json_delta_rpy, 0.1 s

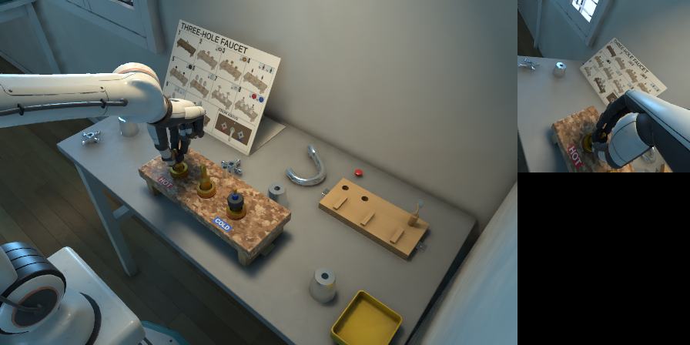R 483 105 155, 0 0 -100, 88 48 0, 28, tips 22 41 177, 34 90 178, 9 90 178, -15 61 80, -31 59 72. Base. Camera 86 -519 777, 54 47 -70, 66 -76 -1

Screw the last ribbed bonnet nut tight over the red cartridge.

{"arm": {"position": {"x": 0.0, "y": -0.4, "z": -1.9}, "grip": 0.09}}
